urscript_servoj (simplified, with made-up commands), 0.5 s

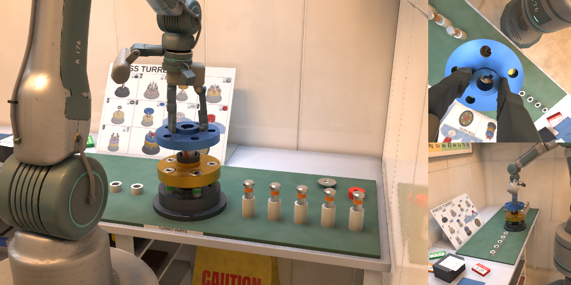R joints -10 10 114 4 58 -31, 460 89 210, -4 6 -100, -62 78 7, 54. Torso joints 44. Base. Camera -405 -563 556, 80 50 -34, 53 -85 -1
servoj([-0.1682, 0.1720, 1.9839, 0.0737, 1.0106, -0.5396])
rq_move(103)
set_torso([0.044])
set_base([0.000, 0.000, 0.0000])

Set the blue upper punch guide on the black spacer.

servoj([-0.1678, 0.1723, 1.9947, 0.0717, 0.9926, -0.5488])
rq_move(132)
set_base([0.000, 0.000, -0.0001])
